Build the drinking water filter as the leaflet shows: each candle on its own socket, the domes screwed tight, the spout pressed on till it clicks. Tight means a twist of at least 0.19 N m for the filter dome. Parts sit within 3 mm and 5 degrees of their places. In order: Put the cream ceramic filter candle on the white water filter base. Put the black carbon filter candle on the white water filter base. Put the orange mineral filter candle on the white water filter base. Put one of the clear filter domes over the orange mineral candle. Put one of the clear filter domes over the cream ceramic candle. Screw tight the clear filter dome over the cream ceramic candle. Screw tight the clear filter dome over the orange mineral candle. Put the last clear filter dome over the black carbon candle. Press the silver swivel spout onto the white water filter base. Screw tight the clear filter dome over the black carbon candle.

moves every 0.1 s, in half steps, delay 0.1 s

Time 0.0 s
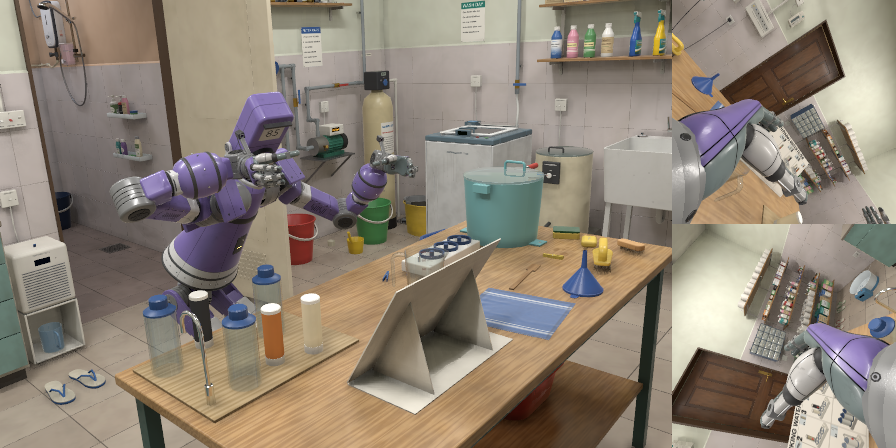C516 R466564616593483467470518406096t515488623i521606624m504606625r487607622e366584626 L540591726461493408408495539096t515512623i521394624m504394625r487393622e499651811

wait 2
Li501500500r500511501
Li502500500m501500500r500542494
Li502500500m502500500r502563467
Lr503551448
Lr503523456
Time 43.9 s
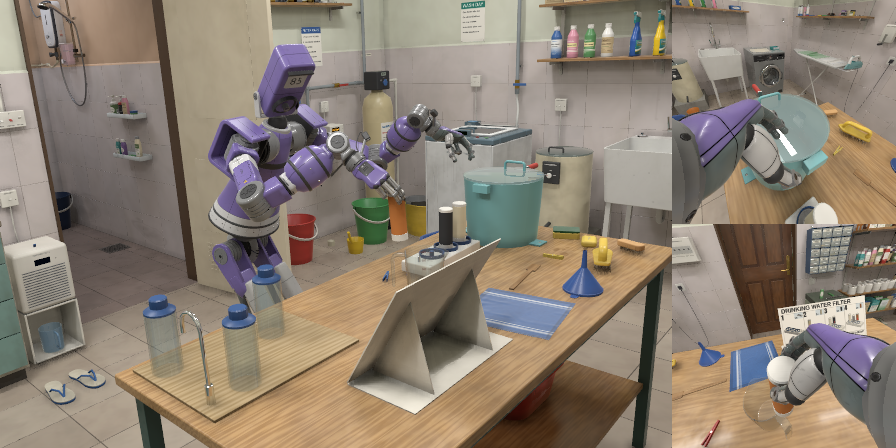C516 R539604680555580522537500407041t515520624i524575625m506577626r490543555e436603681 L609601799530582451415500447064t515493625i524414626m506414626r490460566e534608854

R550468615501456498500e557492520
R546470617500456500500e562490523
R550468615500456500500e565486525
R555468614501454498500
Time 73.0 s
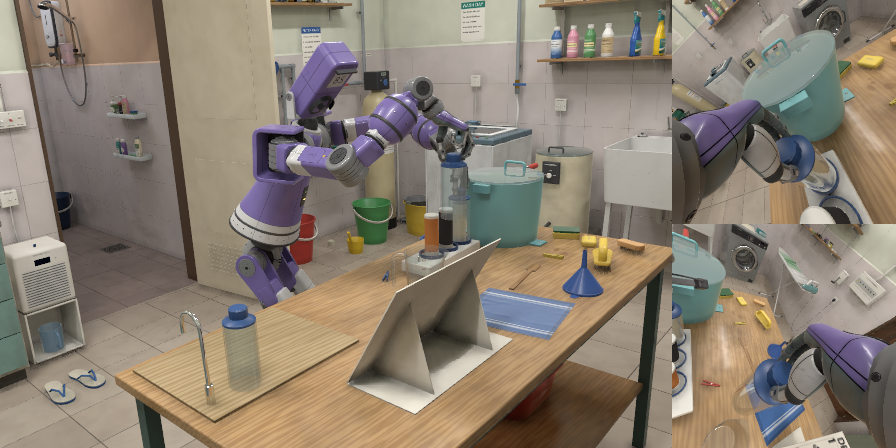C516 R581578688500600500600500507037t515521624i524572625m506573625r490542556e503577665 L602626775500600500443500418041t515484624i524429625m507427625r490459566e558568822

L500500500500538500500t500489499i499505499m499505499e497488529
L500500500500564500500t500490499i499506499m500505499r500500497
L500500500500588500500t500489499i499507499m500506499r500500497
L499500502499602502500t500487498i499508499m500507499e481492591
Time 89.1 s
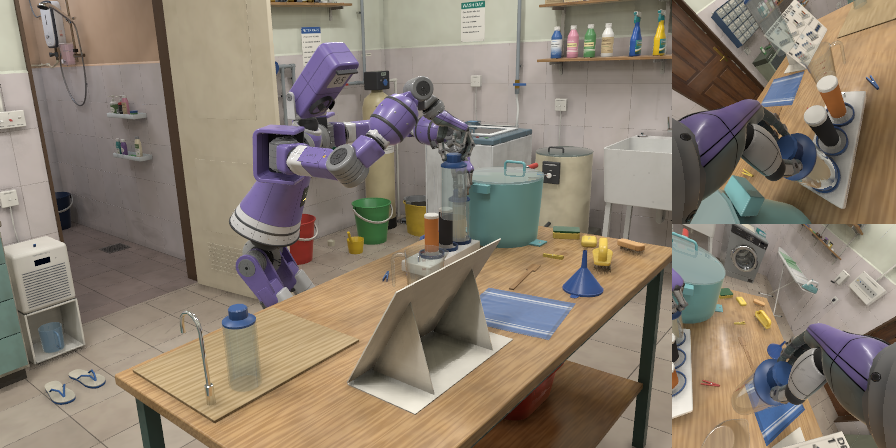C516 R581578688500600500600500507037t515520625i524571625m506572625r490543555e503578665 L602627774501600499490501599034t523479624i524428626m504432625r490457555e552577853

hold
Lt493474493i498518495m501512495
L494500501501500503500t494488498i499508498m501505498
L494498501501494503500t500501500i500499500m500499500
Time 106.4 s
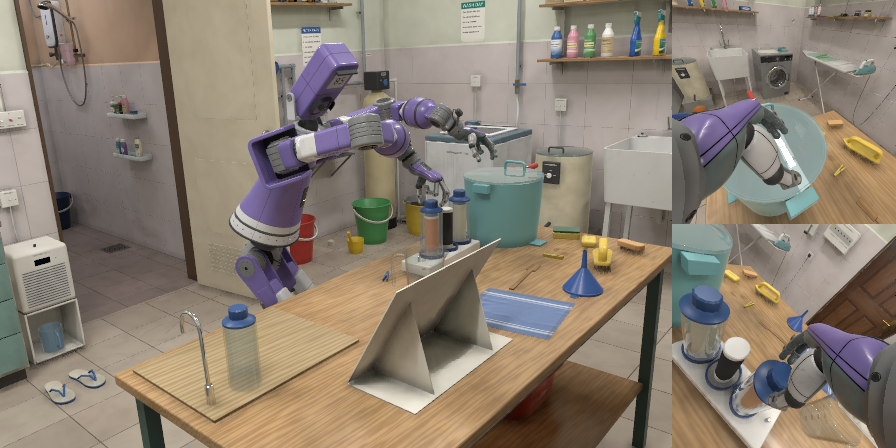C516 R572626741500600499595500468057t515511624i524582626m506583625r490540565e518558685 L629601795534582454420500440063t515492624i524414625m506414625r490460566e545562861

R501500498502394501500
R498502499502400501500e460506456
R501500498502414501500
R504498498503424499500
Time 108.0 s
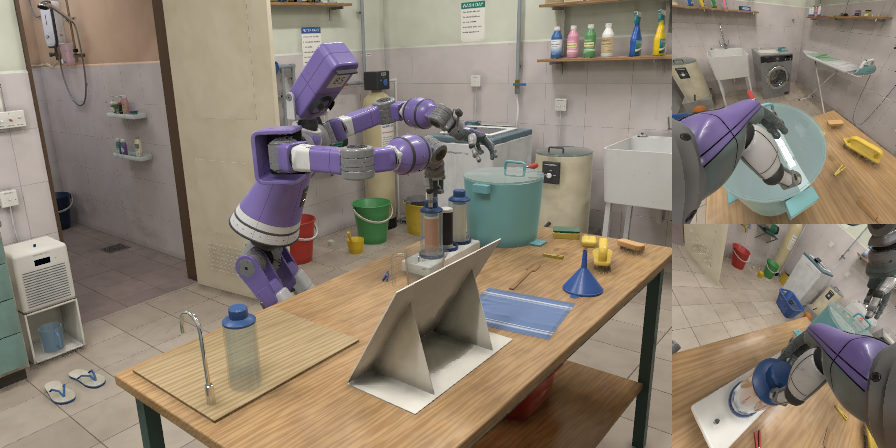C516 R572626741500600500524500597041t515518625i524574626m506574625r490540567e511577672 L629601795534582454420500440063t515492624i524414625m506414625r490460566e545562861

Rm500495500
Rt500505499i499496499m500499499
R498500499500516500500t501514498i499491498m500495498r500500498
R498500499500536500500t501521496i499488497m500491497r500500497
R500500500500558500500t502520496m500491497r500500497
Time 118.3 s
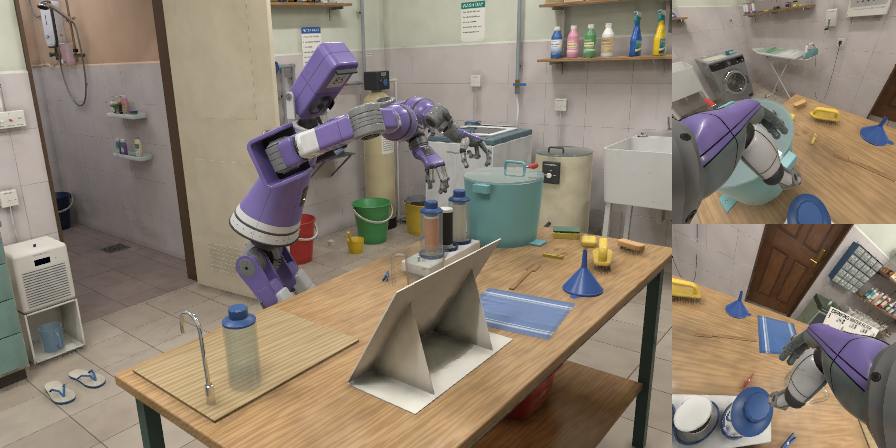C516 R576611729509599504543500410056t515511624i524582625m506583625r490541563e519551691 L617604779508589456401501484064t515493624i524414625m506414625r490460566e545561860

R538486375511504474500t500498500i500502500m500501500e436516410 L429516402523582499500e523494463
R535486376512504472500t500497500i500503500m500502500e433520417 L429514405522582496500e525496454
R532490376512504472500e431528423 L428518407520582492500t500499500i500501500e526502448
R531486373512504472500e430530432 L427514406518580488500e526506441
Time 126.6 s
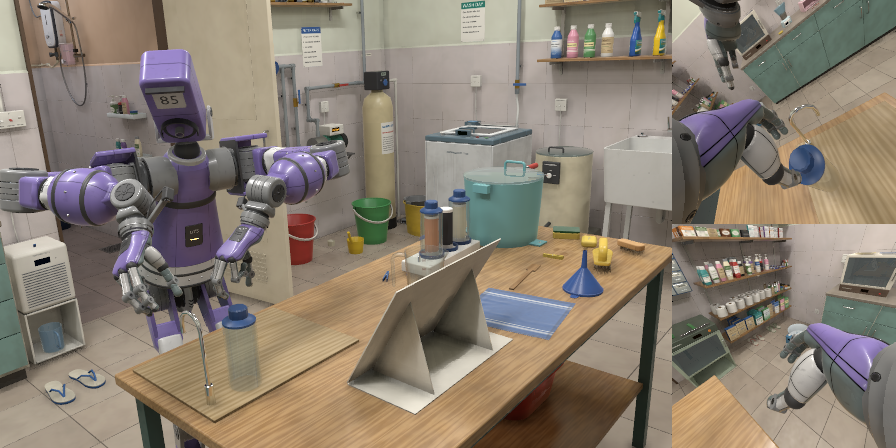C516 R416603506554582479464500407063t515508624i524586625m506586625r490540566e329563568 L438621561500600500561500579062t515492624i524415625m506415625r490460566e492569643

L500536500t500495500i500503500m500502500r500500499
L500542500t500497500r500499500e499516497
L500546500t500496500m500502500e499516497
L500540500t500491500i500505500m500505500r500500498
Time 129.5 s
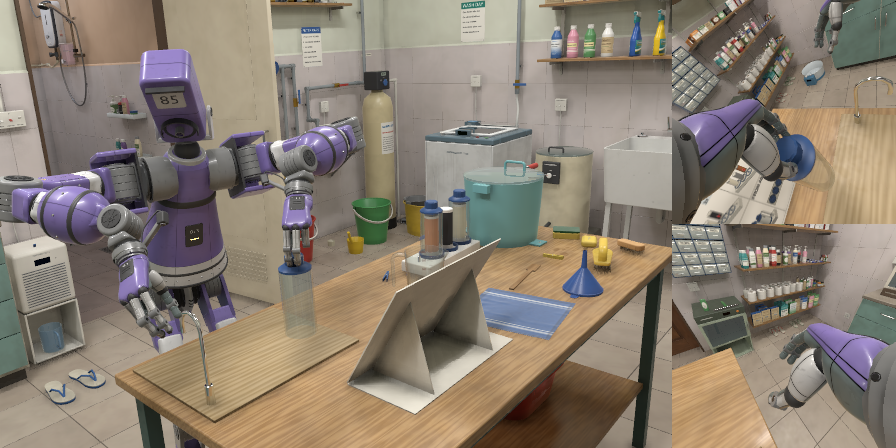C516 R416619510551586499499500400054t515514624i524583625m506583625r490540565e325568569 L473608574500600499494501600037t515480624i524427625m506428625r490457556e503557666

R502610528497426515500i500498500m500498500r500500501e509530494 L593436528501446498500
R505596525495434511500t500501500 L580444528500454500500e500474532
R503590524493436510500t500499500 L574448530502456501500e498474528
R505592525490436510500t500504500i500495500m500495500e521578495 L574446534503454499500e496474524
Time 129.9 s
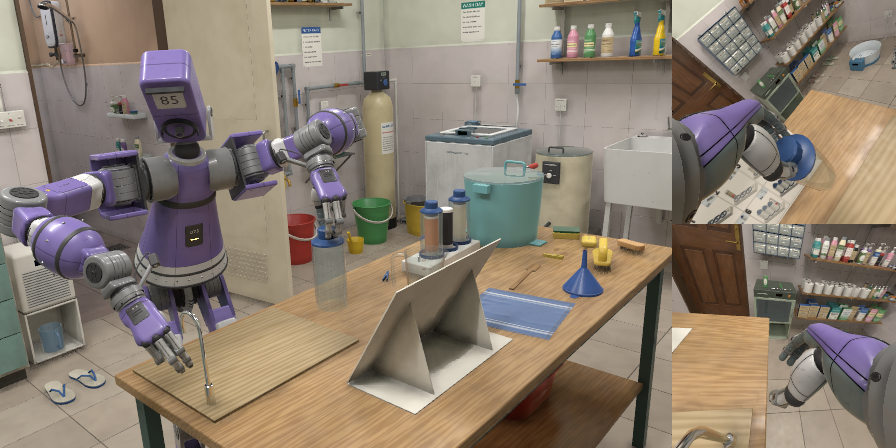C516 R416641517536591520549500413050t515515624i524580625m506580625r490540566e326575568 L492596580499600499458501591037t515480624i524427625m506428625r490457556e504552674

R505596528490434510500t500505500i500497500m500497500e526600501 L576444538501452498500e493476524
R502600528490432510500t500500501i500499500m500499500e537596503 L581440541501448498500
R504600529488432506500t500503500i500497500m500497500e550580505 L590432545501442498500
R503584527489444505500t500505499i500496499m500496499r500500499 L590434543501444498500
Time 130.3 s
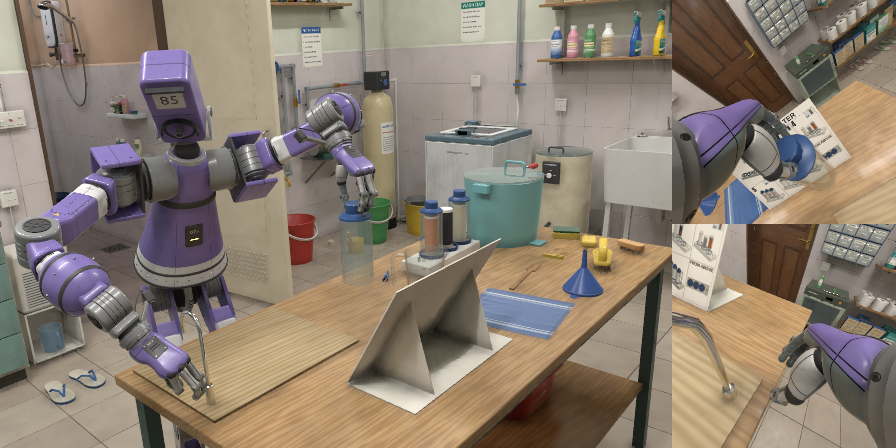C516 R417662523518595528584500446045t515517625i524577625m506577625r490540566e332592567 L509583588499600500428500569037t515480624i524427625m506428625r490457556e503547679

R503554517492462504500t500501500i500499500m500499500r499500500 L583440535501450498500
R500532510495478504500t500502500i500499500m500499500r500500501 L567454527501458498500
R501510503497492501500t500507499i500497500m500497500r500500499 L542468517501472498500
Rt500499500i500499500m500499500r501500500 L523484509501486498500
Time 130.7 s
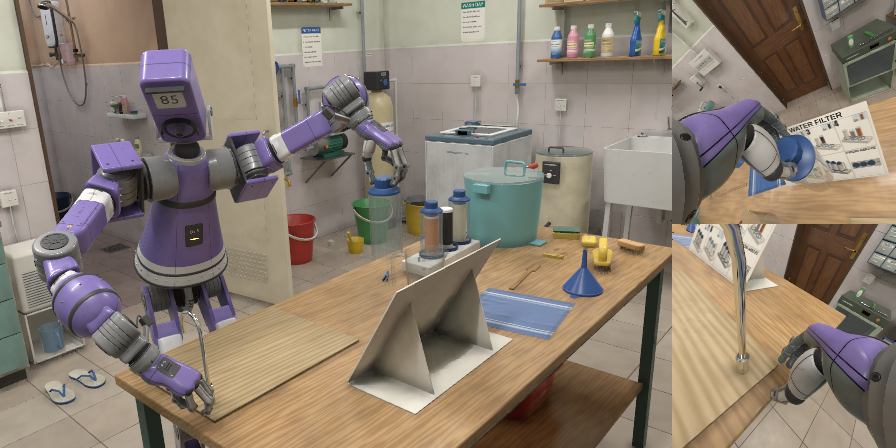C516 R417672526509596526595500468039t515521625i524574625m506574625r490540566e340602568 L525572595500600500409500541037t515480624i524427625m506428625r490457556e501542680

Rt500498500 L508494503
Rr500500501
hold
L498498499500500500500
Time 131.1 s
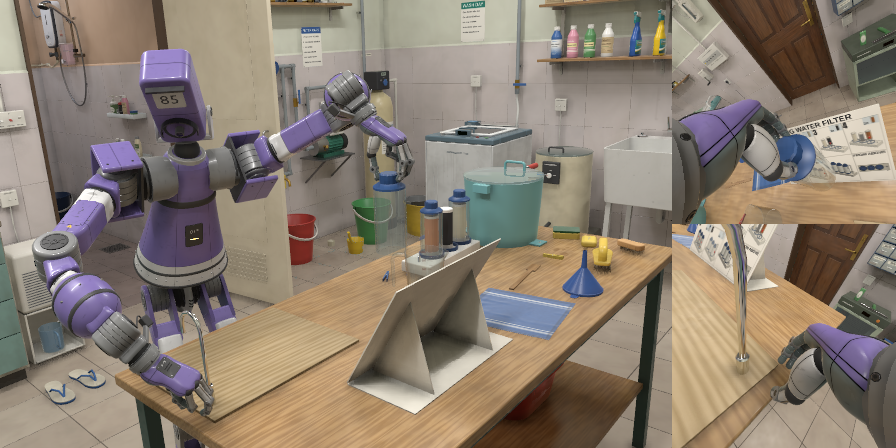C516 R417672526509596526595500468038t515521624i524573625m506573625r490540566e340602568 L527571596500600500407500537037t515480624i524427625m506428625r490457556e501542679

R501502506
R503502514
R508504527
R511506537t500501500i500499500m500499500
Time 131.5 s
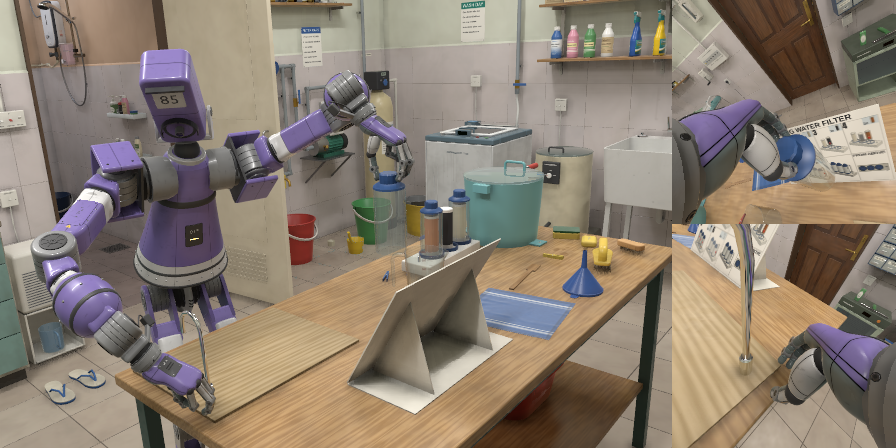C516 R417672528509596526595500468038t515520624i524573625m506573625r490540566e339602568 L527571596500600500407500537037t515480624i524427625m506428625r490457556e501542679

R513506541t500504500
R515504542t500501500m500500501
R513502538t500502500i500499500m500499500 Li498510498
R511502534t500499500
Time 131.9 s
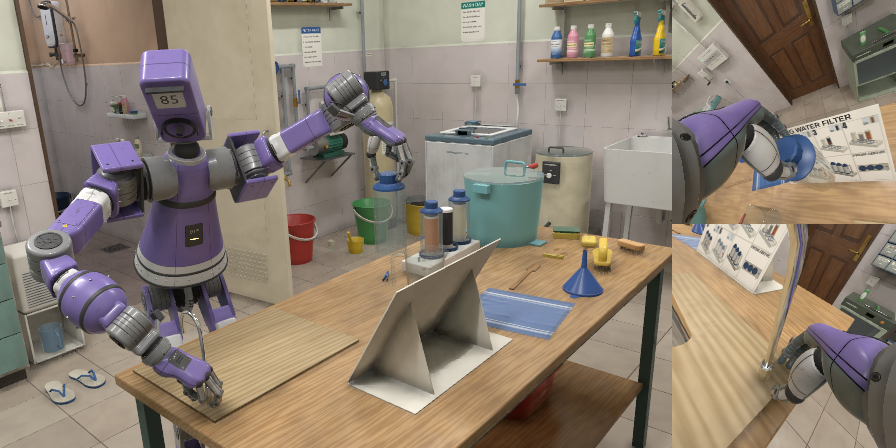C516 R420674537509596526595500468035t515523624i524572625m506573626r490540566e336601569 L527571596500600500407500537037t515480624i524427625m506428625r490457556e501542679

R509500523i500499500 Lm501507499
R504500515t500501500m500499500
R502500508t500505500i500496500m500495500
R502500504i500496500
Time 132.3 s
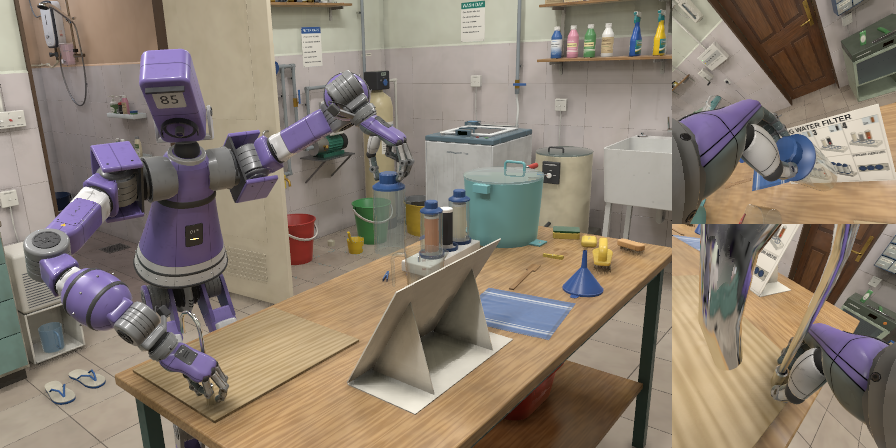C516 R422674541509596526595500468034t515523624i524571625m506572625r490540566e335600569 L527571596500600500407500537037t515480624i523427625m507428626r490457556e501542679

Rt500504500i500495500m500495500
Rt500504500i500495500m500495500
Rt500504500i500495500m500495500
Rt500504500i500495500m500495500
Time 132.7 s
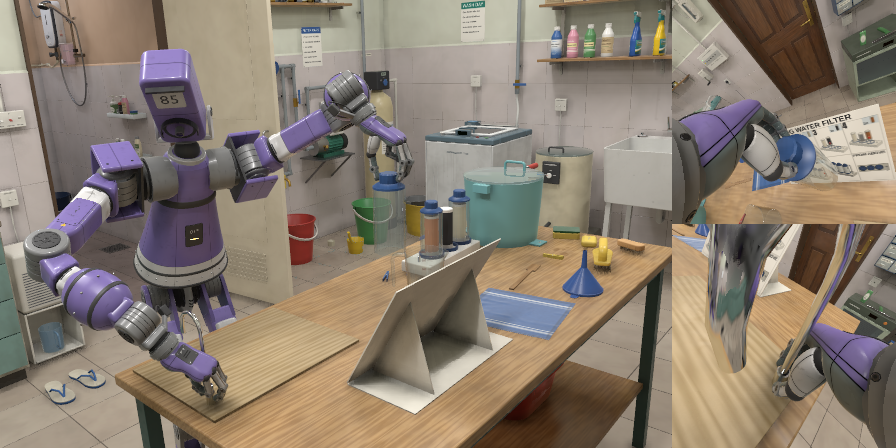C516 R422674542509596526595500468022t515528624i524565625m506565625r490540566e335600569 L527571596500600500407500537037t515480624i523427625m507428626r490457556e501542679

Rt500499500i500495500m500495500
Ri500495500m500495500
Ri500495500m500495500
R499500502i500495500m500495500
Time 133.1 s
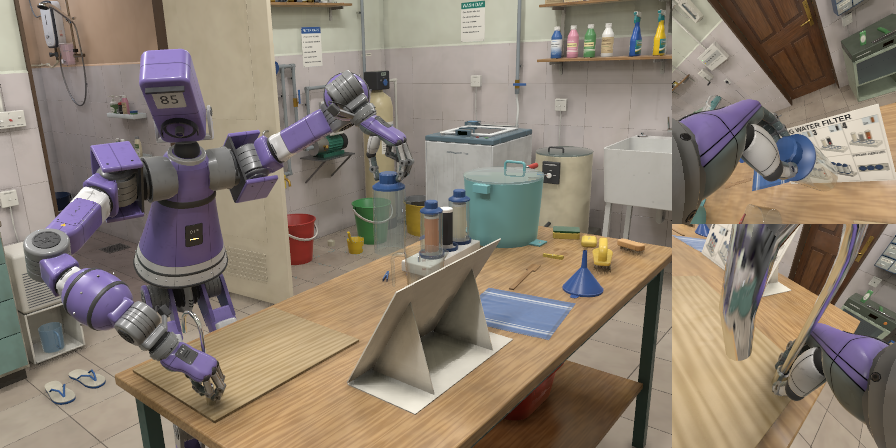C516 R422674542509596526595500468016t515528625i524559625m506559625r490540566e335600569 L527571596500600500407500537037t515480624i523427625m507428626r490457556e501542679

Rt500502500i500498500m500499500
Rt500509498i499497498m500497498r500500499
R499498502t501515496i498494497m500494496r500500497
R499492502t502518495i498492497m500492496e501488496
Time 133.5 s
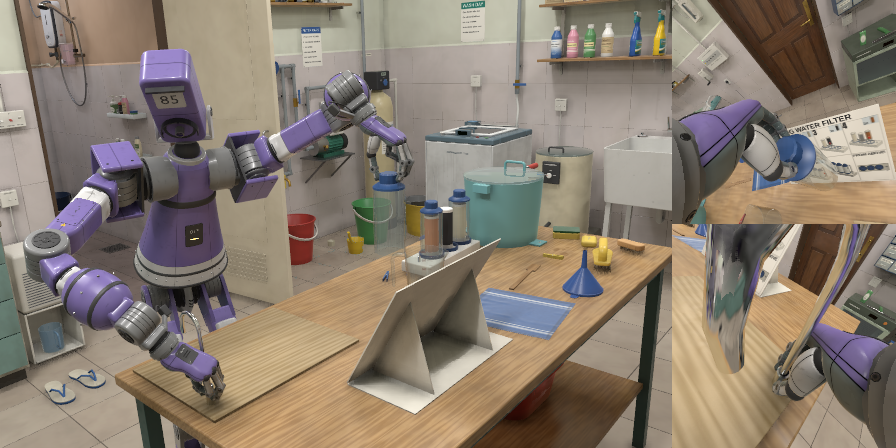C516 R422674542509596526595500468014t515529624i524558625m506558625r490540566e335600569 L527571596500600500407500537037t515480624i523427625m507428626r490457556e501542679

R500482500r500500497
R498474499i498491497m499491496r500500497
R498468496500504500500
R496464492500512500500t502515496r500500497
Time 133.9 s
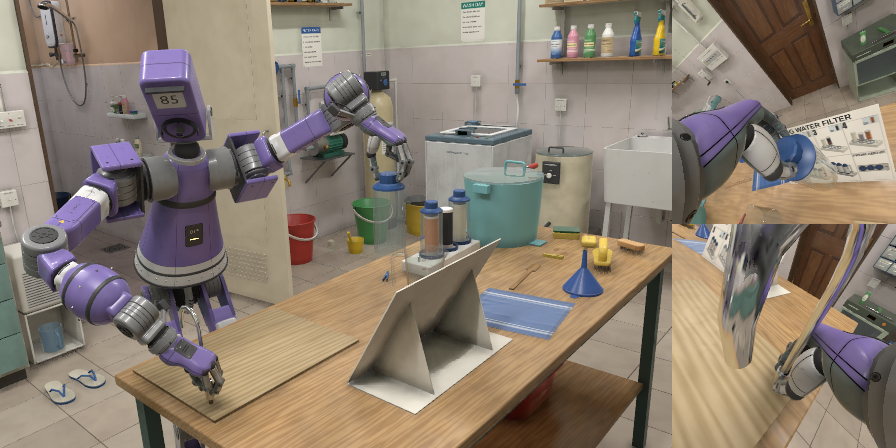C516 R422670542509596526595500468012t515530624i523557625m506558625r490540562e334598568 L527571596500600500407500537037t515480624i523427625m507428626r490457556e501542679

R488462482500526500500i499492497
R481464475500538500500t501516495i499491497r500501497
R477464470500550500500r500501497
R475464466502556501500
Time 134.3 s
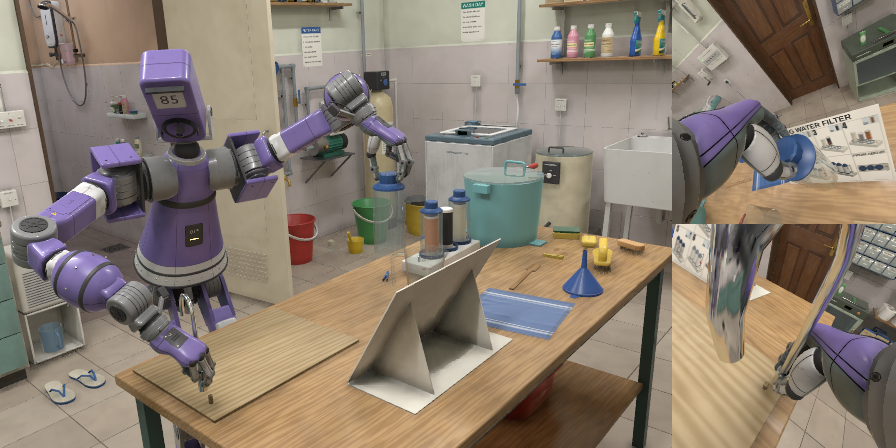C516 R419662537514596523585500448012t515530624i524557625m506557625r490541558e329592568 L527571596500600500407500537037t515480624i523427625m507428626r490457556e501542679

R475464463502560501500r500501498
R473464462502562501500
R475464463500562500500
R476464461500562500500
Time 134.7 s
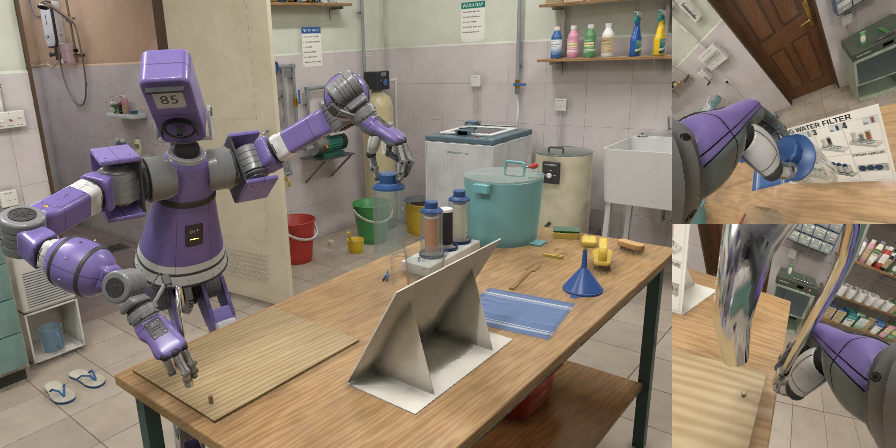C516 R414655529522596516555501417012t515530624i524557625m506557625r490542556e323586569 L527571596500600500407500537037t515480624i523427625m507428626r490457556e501542679

R475466463500562500500e498490499 L489498495500502500500t502483497i499510498m499508497
R475466463500562500500e505488496 L472498488500508500500
R476464464500560500500e515488493 L441498476500514500500
R477464462500560500500 L415496465500520500500e486484481
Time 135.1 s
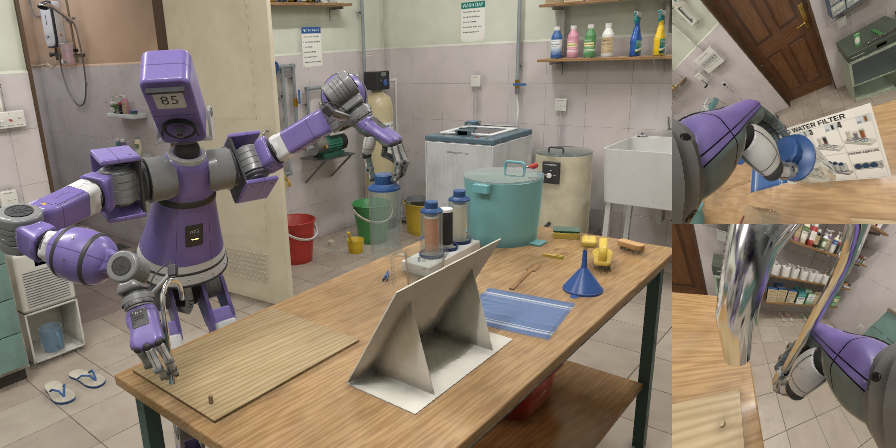C516 R409647521527596504513501401012t515530624i524557625m506557625r490542556e322585569 L523571594500600500409500541037t516480624i523427625m506429625r490457556e501542678

R476468464502558501500 L397498456500526500500e482480473
R480472469502552501500 L397496456500526500500e480482469
R484476477500540500500 L413496464499522502500e483486471
R490486486502528501500 L439498475499514502500
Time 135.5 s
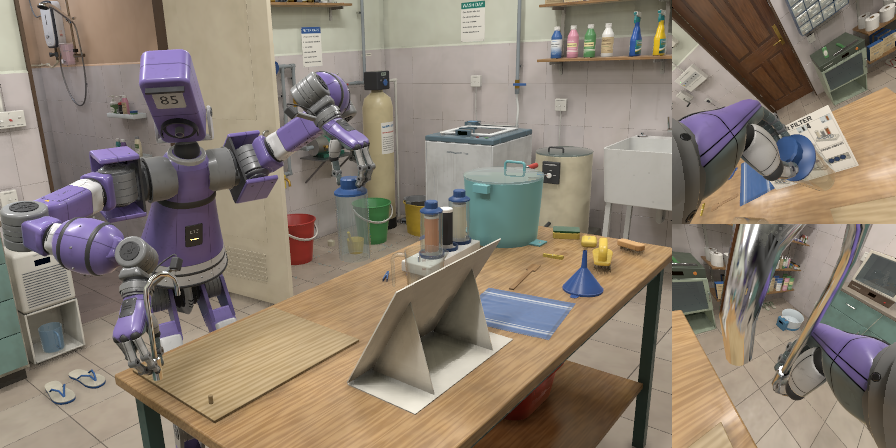C516 R404640513527596494474501404012t515530624i524557625m506557625r490542556e327583568 L502570585501600500417501556037t516480625i523427625m506429625r490457556e497538673

R494490491502516501500 L469498488500508500500
L488500496
hold
hold
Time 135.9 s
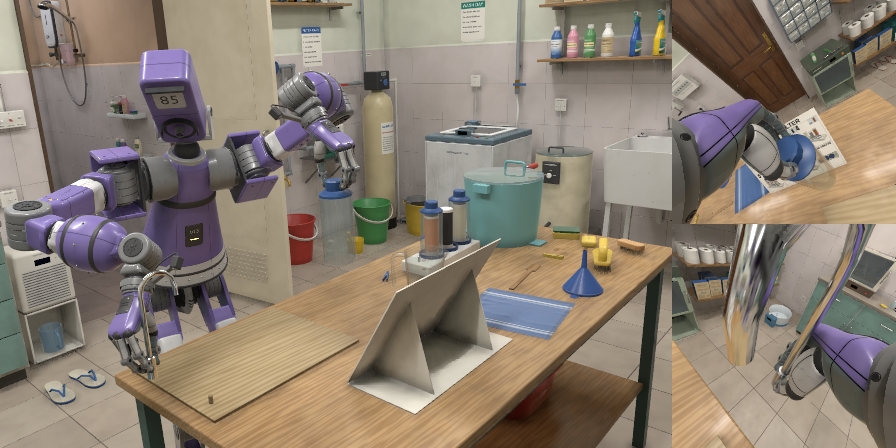C516 R403639512526596492464502407012t515530624i524557625m506557625r490542556e329582567 L496570583501600500420500560037t516480625i523427625m506429625r490457556e495537670

Lt500483496m500506498
hold
hold
B499502501
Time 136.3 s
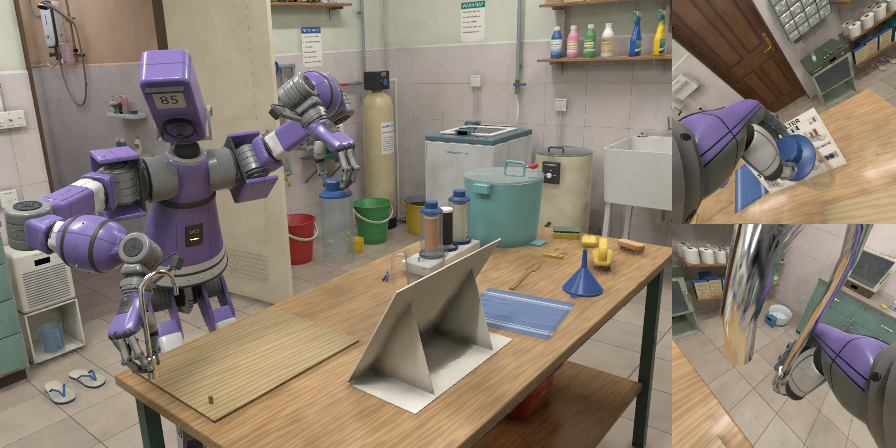C516 R403639512526596492464502407012t515530624i524557625m506557625r490542556e329582567 L496570583500600500420500560037t515480624i523427625m506428625r490457556e495537670

B499504503
B498508505
B497511506
B496514508
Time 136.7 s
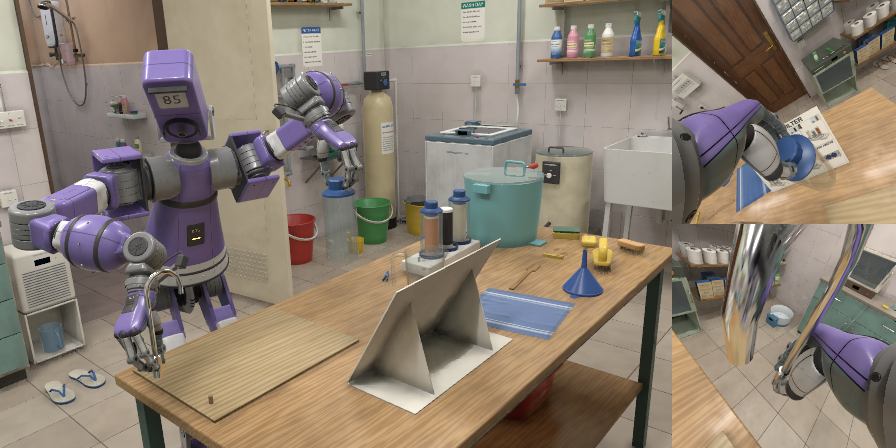C516 R406639513526596492465502406012t515530624i524557625m506557625r490542556e331582568 L498570585501600500420500559037t515480624i523427625m506428625r490457556e497537672

B495516510
B495519512
B494521513
B493523515
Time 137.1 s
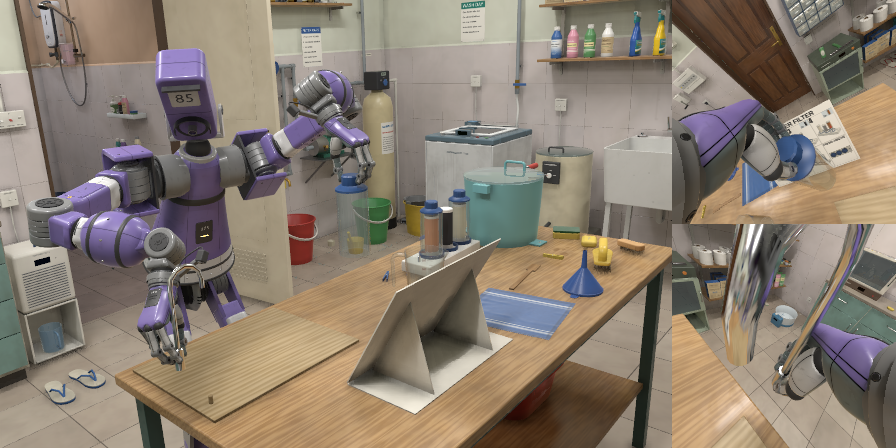C516 R416639520526596493468502405012t515530624i524557625m506557625r490542556e339582571 L506570595501600500418500557037t515480624i523427625m506428625r490457556e502537680

B492526516
R499498502498500499500 B492529518
B491531519
B491532520
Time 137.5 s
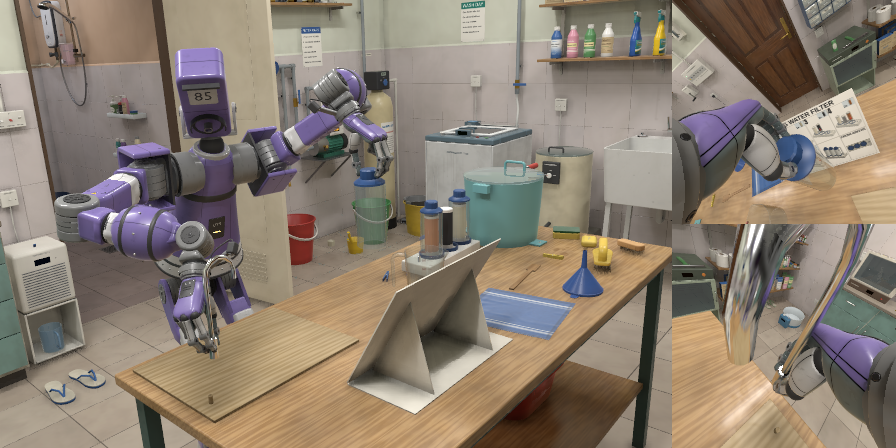C516 R432639531527596494473501404012t515530624i524557625m506557625r490542556e351582578 L518570610501600500415500553037t515480624i523427625m506428625r490457556e509537694

B490534520
L498498499 B489536522
B489536523
B489537524
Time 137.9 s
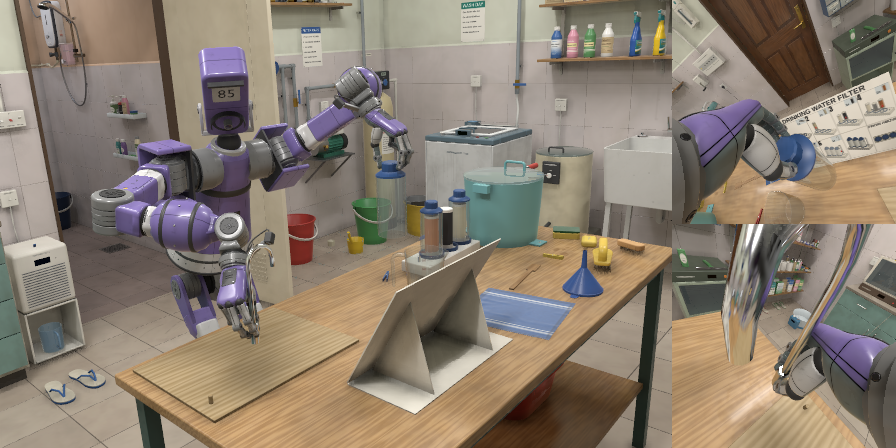C516 R451639546527596496479501402012t515530624i524557625m506557625r490542556e368582588 L532570630500600500412500547037t515480624i523427625m506428625r490457556e517537713

B489538524
B488540525
B488540524
B488541525
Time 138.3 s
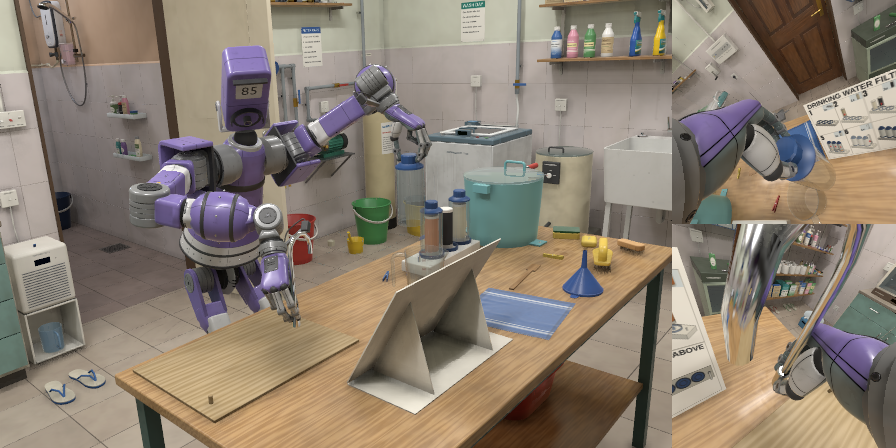C516 R472639564528596498486501401012t515530624i524557625m506557625r490542556e385582599 L546570654500600500409500541037t515480624i523427625m506428625r490457556e526537735

B488541525
B488541525
B488541525
B488540525
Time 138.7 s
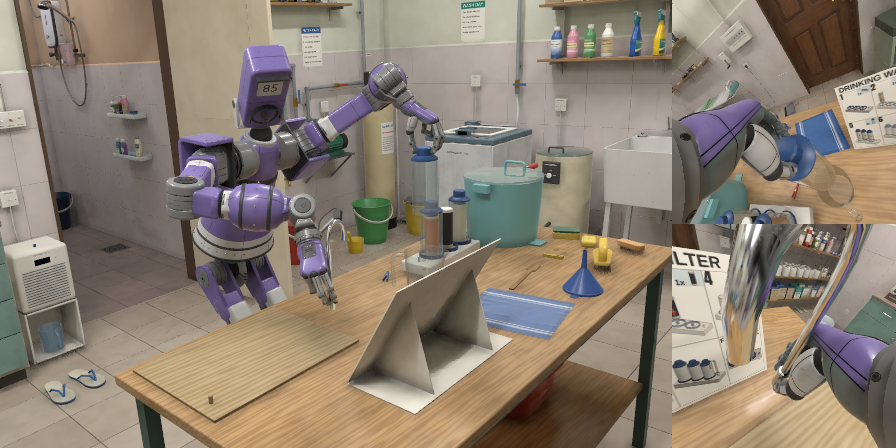C516 R492639584528596500493501400012t515530624i524557625m506557625r490542556e403582613 L560570679500600500406500534037t515480624i523427625m506428625r490457556e533537760

B489538524
B489537523
B489536523
B489535522
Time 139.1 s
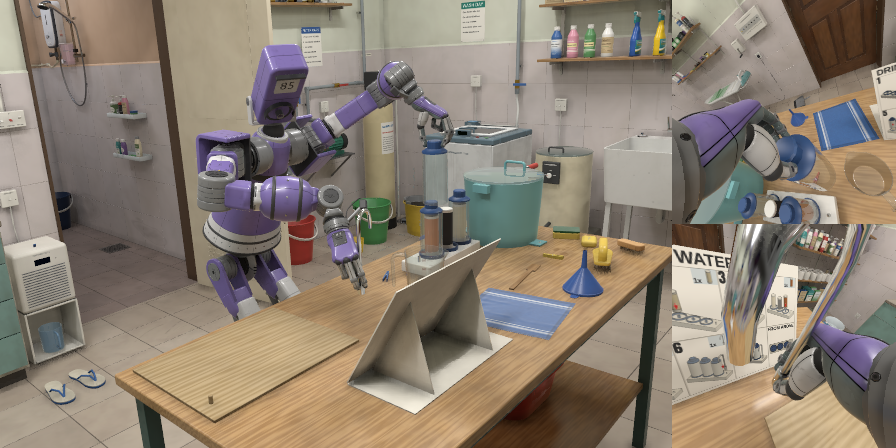C516 R509639605528596502501501400012t515530624i524557625m506557625r490542556e419582628 L570570705500600500404500527037t515480624i523427625m506428625r490457556e538537783

B490534521
B490533520
B491530518
Rt502517495m500493497r500501500 B492528517
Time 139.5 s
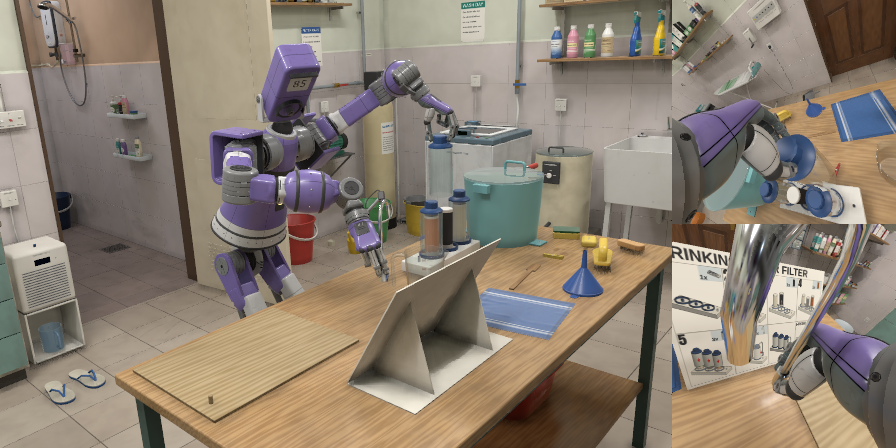C516 R523639625528596503507501400012t515530624i524557625m506557625r490542556e432582642 L578570728500600500402500521037t515480624i523427625m506428625r490457556e541537804

B493526516
B493524515
B494521513
B495518512
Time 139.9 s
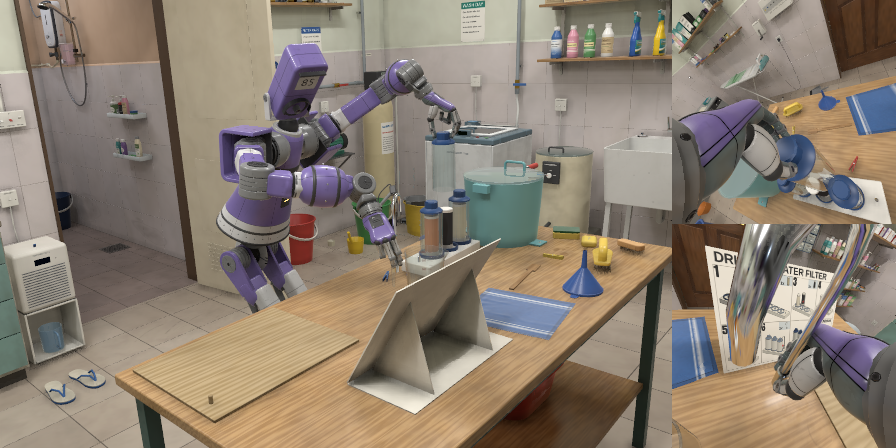C516 R533639640527596504511501401012t515530624i524557625m506557625r490543556e441582653 L583570745500600500401500517037t515480624i523427625m506428625r490457556e543537821

B496516510
B496513508
B497510506
B498507505
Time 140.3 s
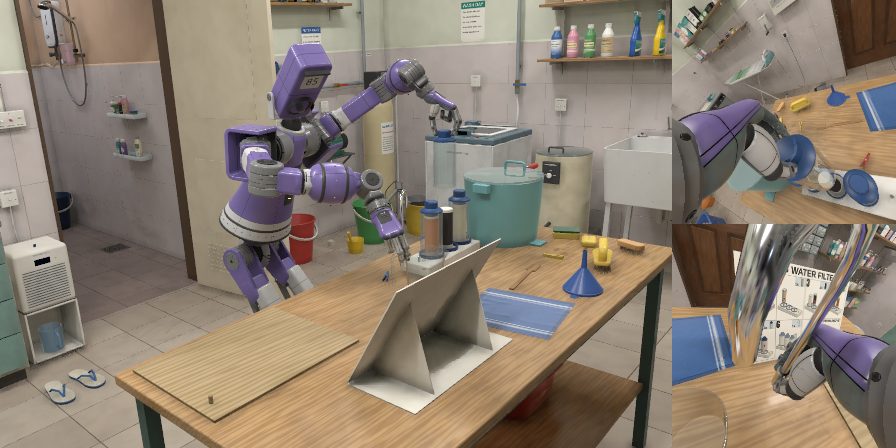C516 R539639649527596505514501401012t515530624i524557625m506557625r490543556e447582660 L586570756500600500401500514037t515480624i523427625m506428625r490457556e543537831

B499505503
hold
hold
hold
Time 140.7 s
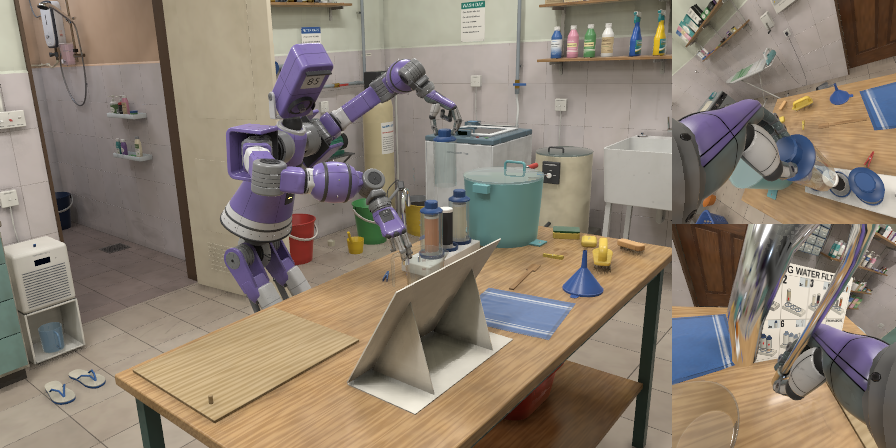C516 R540639651527596505515501401012t515530624i524557625m506557625r490543556e449582663 L586570759500600500401500513037t515480624i523427625m506428625r490457556e543537834

hold
hold
hold
hold
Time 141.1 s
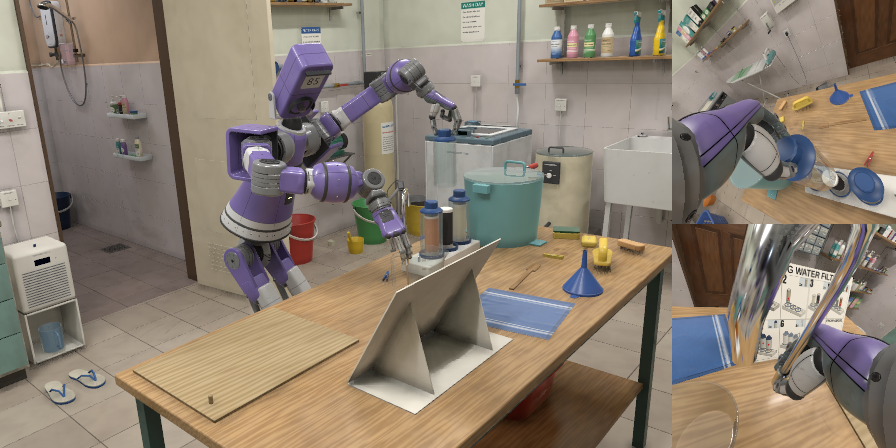C516 R540639651527596505515501401012t515530624i524557625m506557625r490543556e449582662 L586570758500600500401500513037t515480624i523427625m506428625r490457556e543537834

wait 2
L500506500500490500500
L501516498500478500500
L501532496500462500500
L501544496500448500500
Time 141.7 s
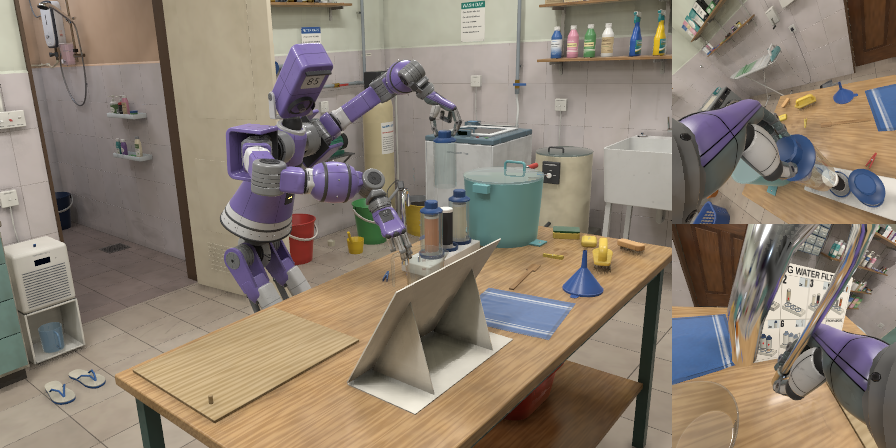C516 R540639651527596505515501401012t515530624i524557625m506557625r490543556e449582662 L586571758500600500400500508037t515480624i523427625m506428625r490457556e543537832

L502550497500442500500
L502548497500442500500e503504446
L502536497500456500500e501502457
L499522497500470500500
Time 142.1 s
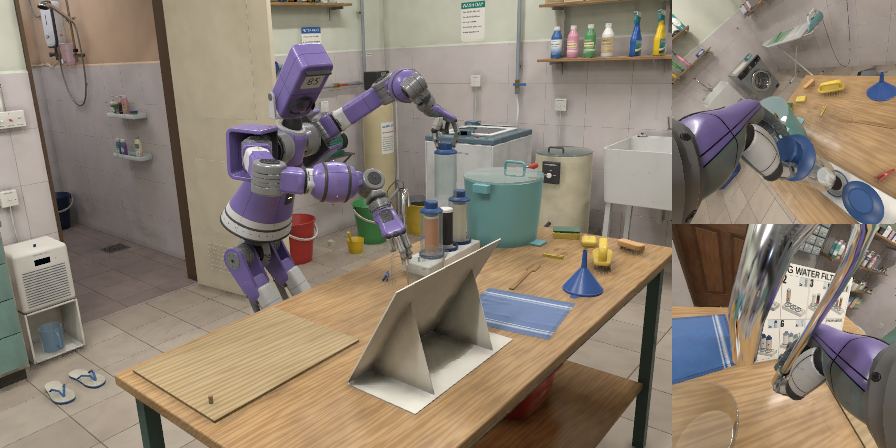C516 R540639651527596505515501401012t515530624i524557625m506557625r490543556e449582662 L587582757500600500406500467037t515480624i523427625m506428625r490457556e545538823

L498510499500486500500
hold
hold
L499498502500500500500
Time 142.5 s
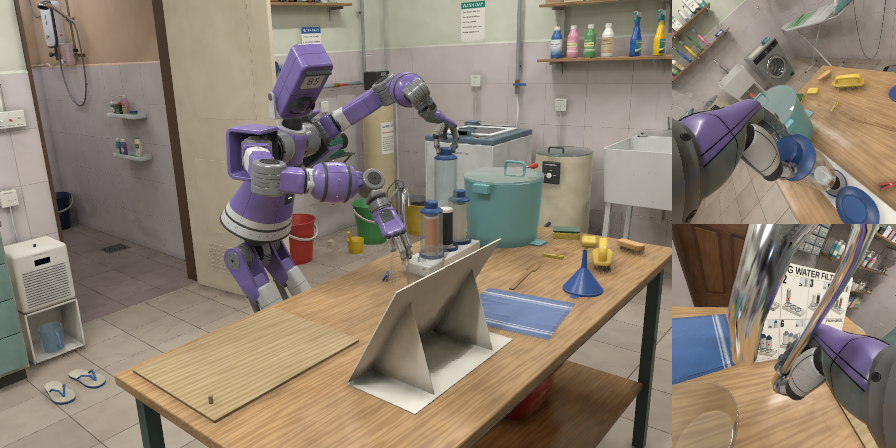C516 R540639651527596505515501401012t515530624i524557625m506557625r490543556e449582662 L587585757500600500411500454037t515480624i523427625m506428625r490457556e545539819

hold
L500498500
hold
L500504500
Rt503517495i498490496 L499512502
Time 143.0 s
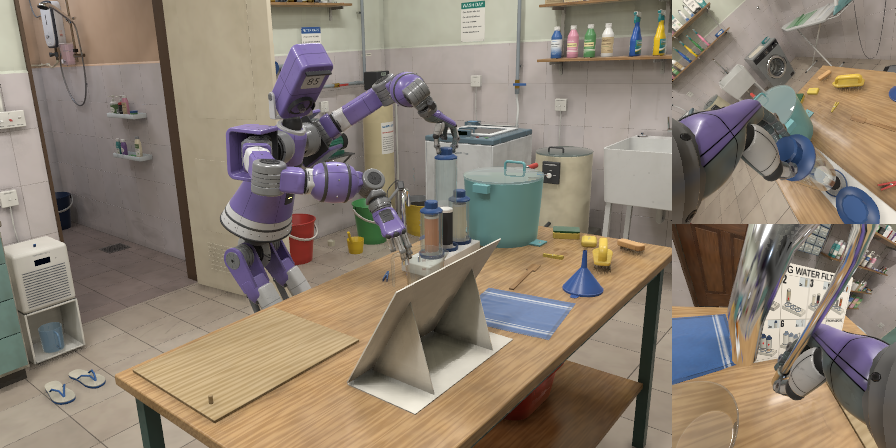C516 R540639651527596505515501401012t515530624i524557625m506557625r490543556e449582662 L587585757500600500411500454037t515480624i523427625m506428625r490457556e545539819

L501530503
L502546501
L500566500
L500576500e513526499
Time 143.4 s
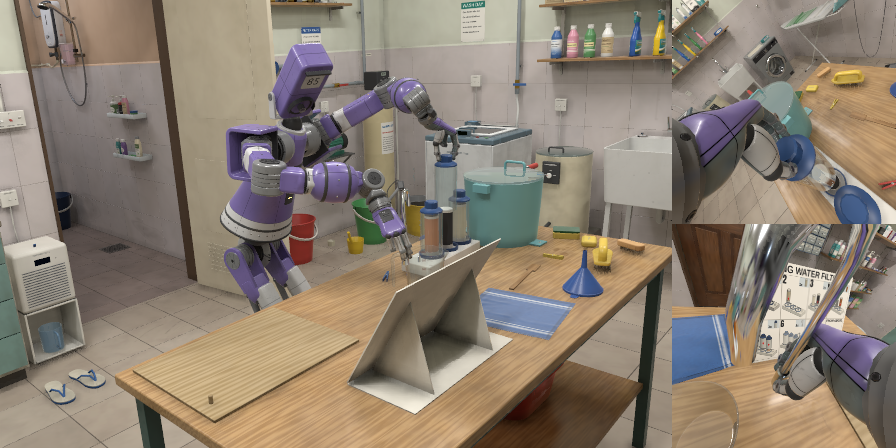C516 R540639651527596505515501401012t515530624i524557625m506557625r490543556e449582662 L587591757500600500411500454037t515480624i523427625m506428625r490457556e546541819

L500586500e514530497
L500582500e514532497
L500578500e513534495
L500572500e512532494
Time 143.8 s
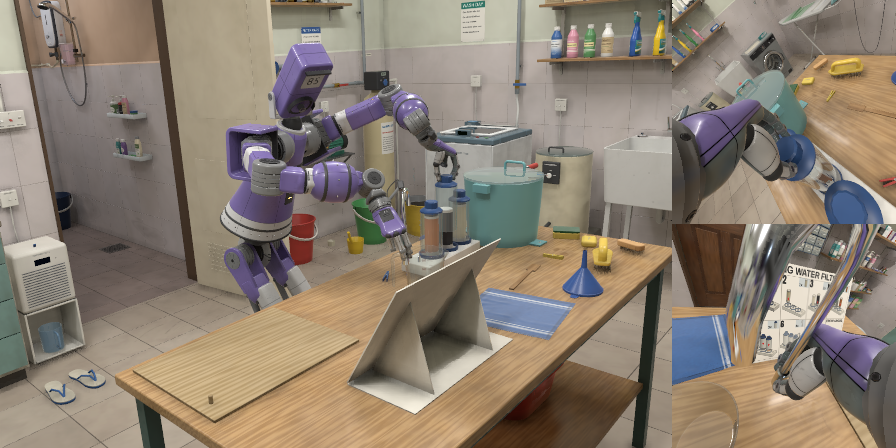C516 R540639651527596505515501401012t515530624i525557625m506557625r490543556e449582662 L587609757500600500411500454037t515480624i523427625m506428625r490457556e549548819

L499558502
L499540502
L500530500
L498522499
